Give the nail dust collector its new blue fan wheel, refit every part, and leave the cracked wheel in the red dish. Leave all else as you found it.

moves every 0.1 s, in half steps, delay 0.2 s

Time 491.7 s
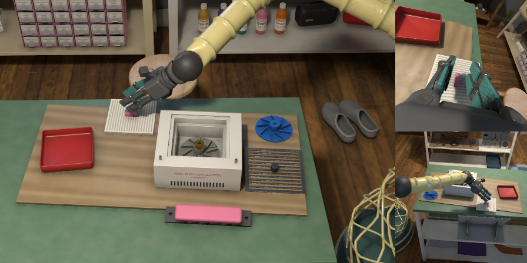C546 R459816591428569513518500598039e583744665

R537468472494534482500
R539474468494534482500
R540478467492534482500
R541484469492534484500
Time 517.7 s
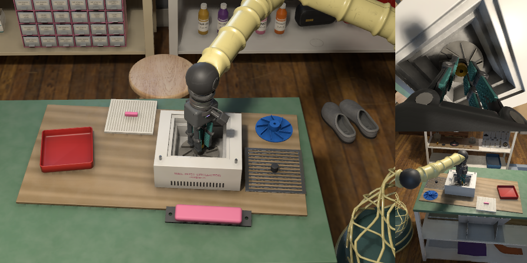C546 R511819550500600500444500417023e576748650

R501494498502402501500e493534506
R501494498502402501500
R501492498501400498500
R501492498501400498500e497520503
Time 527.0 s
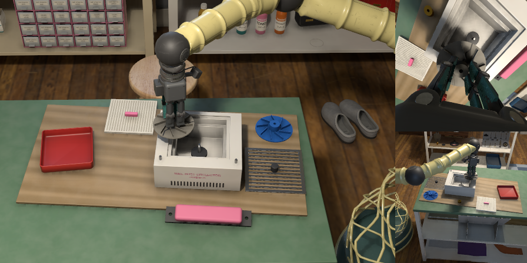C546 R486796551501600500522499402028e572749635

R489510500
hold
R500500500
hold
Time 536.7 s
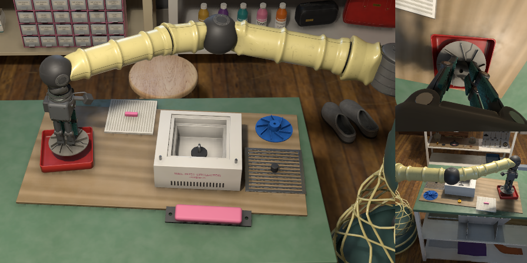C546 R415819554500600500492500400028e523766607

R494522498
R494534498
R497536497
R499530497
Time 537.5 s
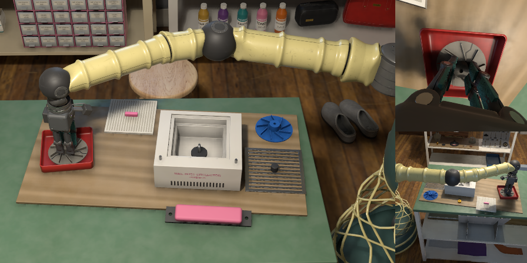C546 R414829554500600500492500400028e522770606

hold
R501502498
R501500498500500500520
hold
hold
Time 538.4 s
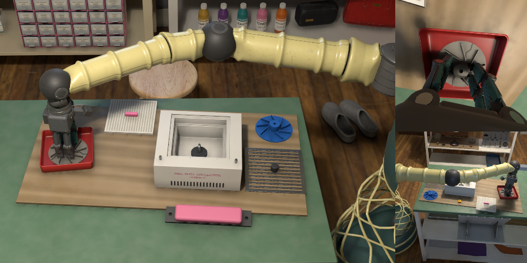C546 R414829554500600500492500400048e522770605

R509452495500498500500
R518436492500496500508
R539430484500492500500
R563434474500488500500
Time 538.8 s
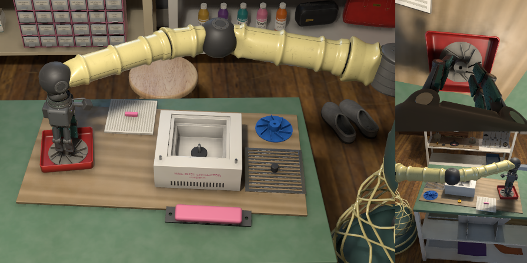C546 R417818553500600500494500400048e523766607

R578446467500486500500
R587456462500484500500
R592466460499484497500
R595474459499484497500
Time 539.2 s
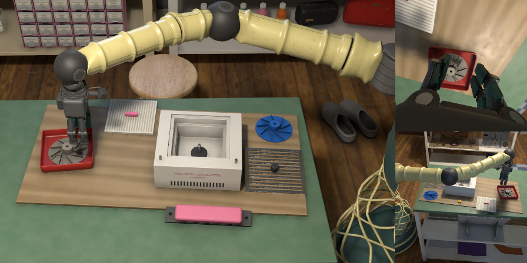C546 R434806545499600500506500400056e526760620

R595480459499482497500
R595488457499480497500e508504529
R597492458501480498500
R597496458501480498500
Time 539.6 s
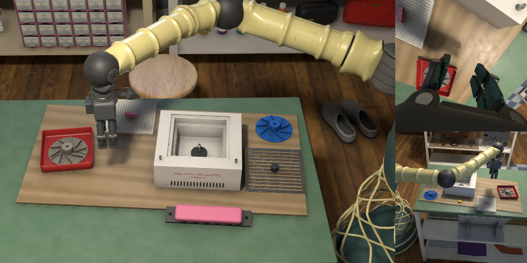C546 R455803536499600500519500402056e529758629

R598498456499480497500
R598502456499478497500
R598504456501478498500
R598504456501478498500
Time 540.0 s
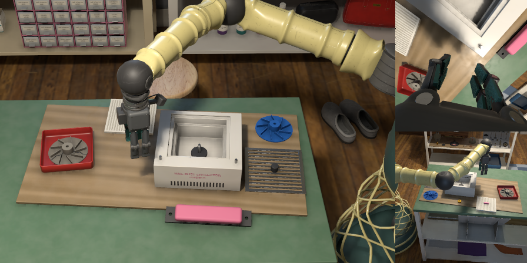C546 R476803526499600500535500406056e531758633

R598504456499478497500e498504495
R597504458499478497500
R595506457501478498500
R598506456501478498500
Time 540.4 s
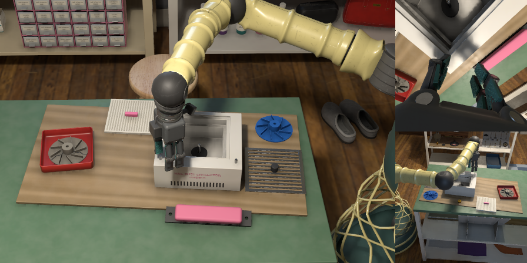C546 R498803517499600500550500413056e531757633

R599508454501478498500
R598510456499478497500e491502475
R598510456499480497500
R598512456501480498500
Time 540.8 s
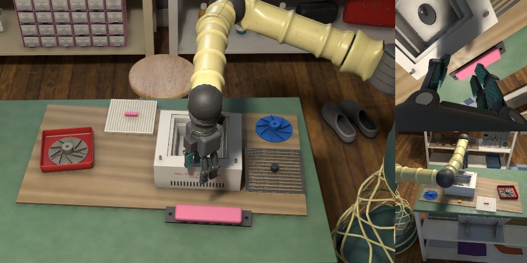C546 R516805509499600500562501421056e530756628

R598512456501480498500
R598514456499482497500
R595516457499482497500e488500450
R595520457501482498500
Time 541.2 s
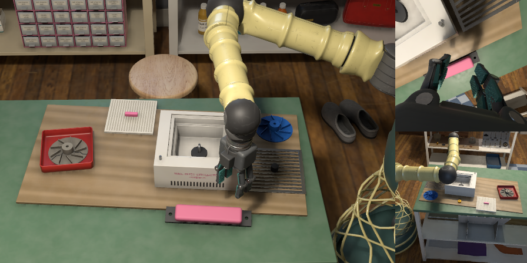C546 R538807499499600500573501431056e527754619

R595524457501484498500
R593526458498486499500
R584530463498486499500
R571536469501488498500e491514442
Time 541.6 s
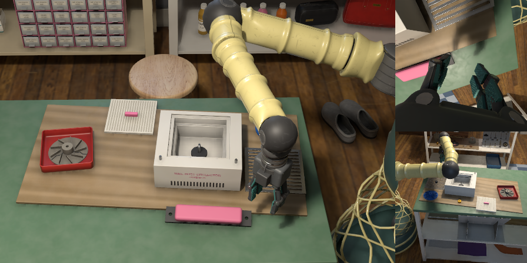C546 R561813489499600500581501442056e525753605

R546534478501492498500e493518460
R522526488
R510514497498498499500
hold
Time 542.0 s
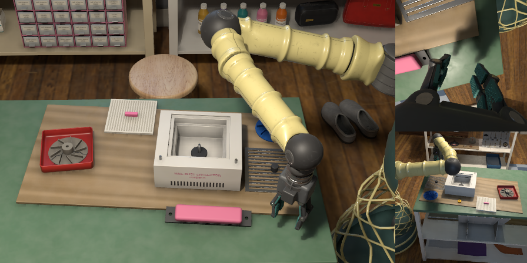C546 R569819485500600501584501446056e524755596

hold
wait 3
R498500499
hold
R500500500
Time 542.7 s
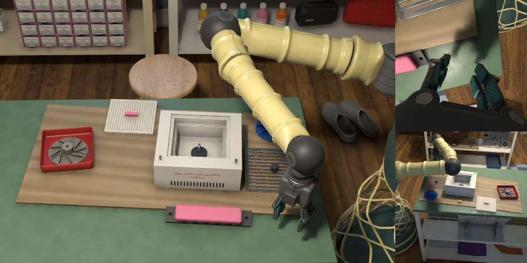C546 R570820485500600500584500446056e524756596

hold
hold
B500500497
B498500489
B496500476
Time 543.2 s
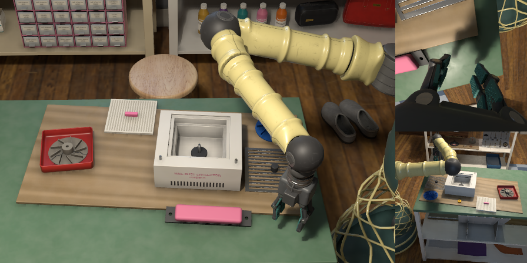C546 R569820486500600500584500446056e524756597

R501498503 B495500464
B494500454
R499500502 B492500444
B491501436
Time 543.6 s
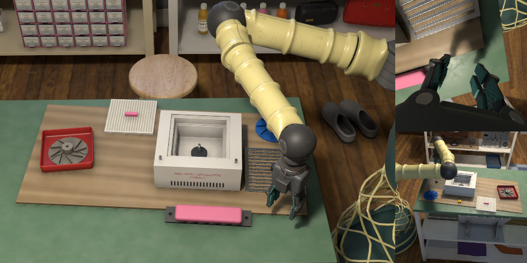C546 R565820500500600500578500438056e531756615

B490501430
R500500500500502500500 B490501426
R502500501 B490501426
B489501426
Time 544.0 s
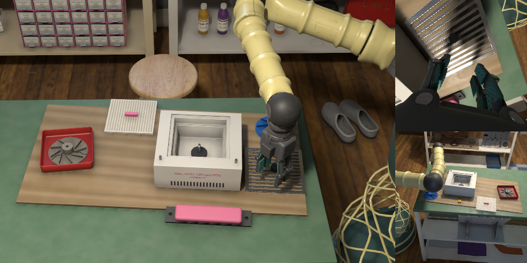C546 R561820532500600500563500422056e552756651

B489501429
B490501434
B492501441
B493500449
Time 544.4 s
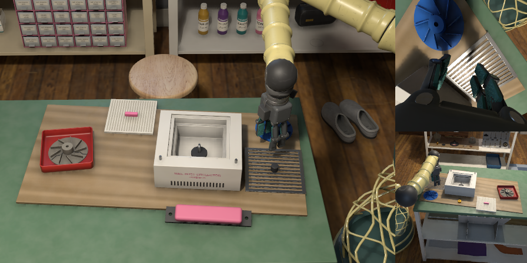C546 R564820564500600500544500410056e581756683

B494500459
B496500471
R500500496 B498500483
R498500495500498500500
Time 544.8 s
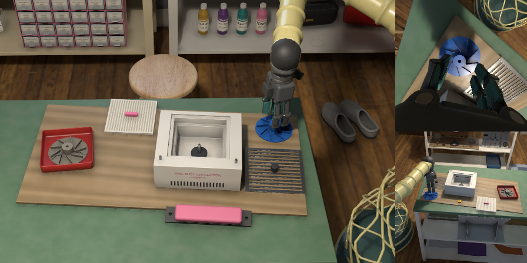C546 R569820583500600500532500405056e601756698

hold
hold
hold
hold
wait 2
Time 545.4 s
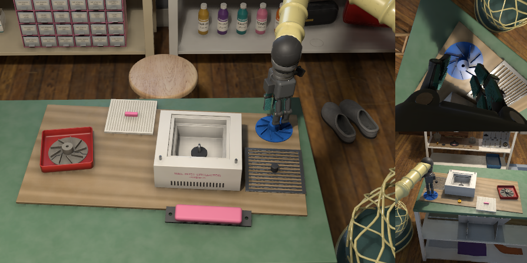C546 R569820583500600500532500405056e603756698

R500512496500498500492
R501526492
R501534492
R500534494
R501526498
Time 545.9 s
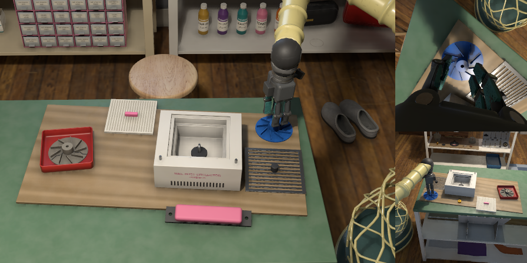C546 R569825582500600500533500406048e601758697

R500518500
hold
hold
R500498500500500500470
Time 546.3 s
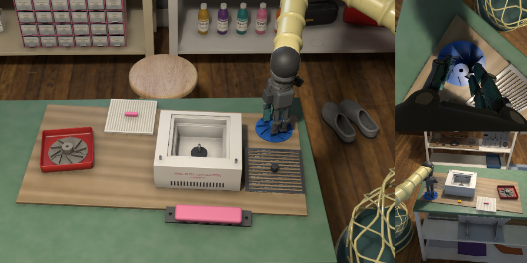C546 R569829582500600500533500406048e601760697

hold
hold
hold
hold
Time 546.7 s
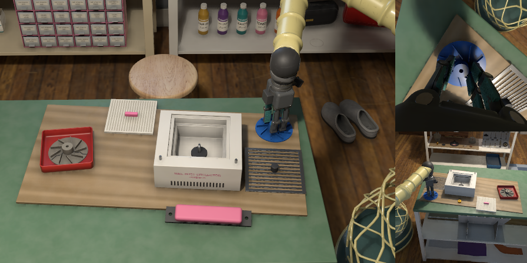C546 R569829582500600500533500406029e601759697

hold
R501492498
R501480498
R499460497
R493444495500498500500e500480494
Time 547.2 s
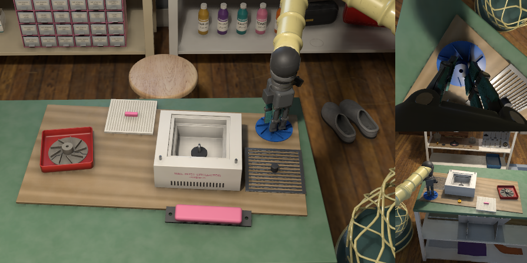C546 R569827582500600500533500406029e601758697

R479428487502496501500
R463422480502496501500
R447422470501494498500
R437430463500494500500
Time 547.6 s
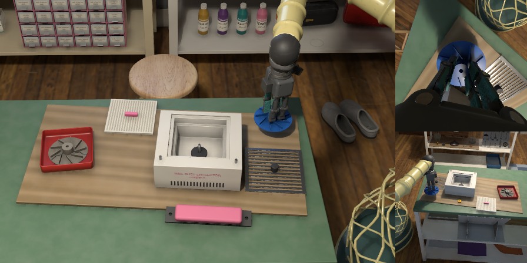C546 R564812579500600500535500406029e600751694

R428442460500494500500
R422452457500494500500e464484440
R418462453499494502500e461492437
R414472452501494503500e461494432
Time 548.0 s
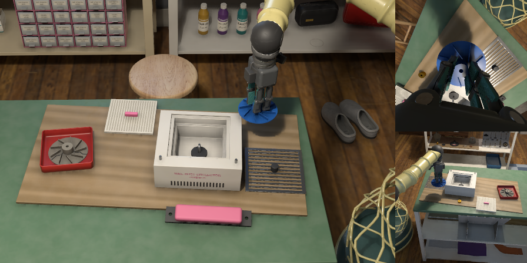C546 R548799571501600500540499408029e593745682

R412482451501494503500
R413494449499494502500
R414510452499494502500
R417526455501494503500
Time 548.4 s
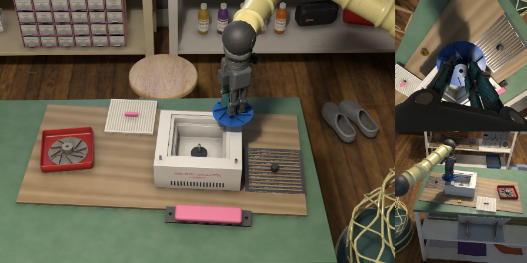C546 R526795559501600500545499411029e584745666

R428546460
R444558468498496504500
R464560481498496504500
R482554491
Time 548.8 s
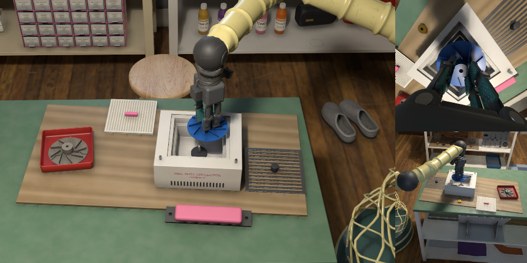C546 R513803551501600500548500412029e577750652

R493540495499498502500
R499524497
R500512500
hold
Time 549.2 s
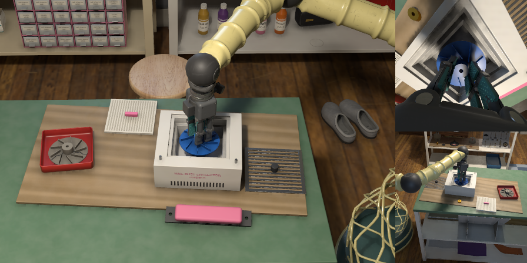C546 R510812550500600500549500413029e576754651

R501500503
hold
hold
hold
